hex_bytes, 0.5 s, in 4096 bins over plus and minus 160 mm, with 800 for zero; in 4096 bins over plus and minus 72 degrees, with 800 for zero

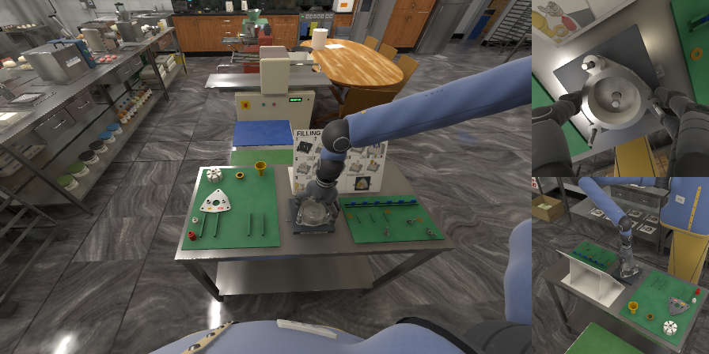R 197 662 425, 0 100 0, 88 0 -47, 113, tips 0 -69 177, 15 67 178, -15 65 178. Base. Camera 722, 0 73 68, 100 0 0

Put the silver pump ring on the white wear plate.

7FE7FF8178008008002D380064280680098F802800970803800800800
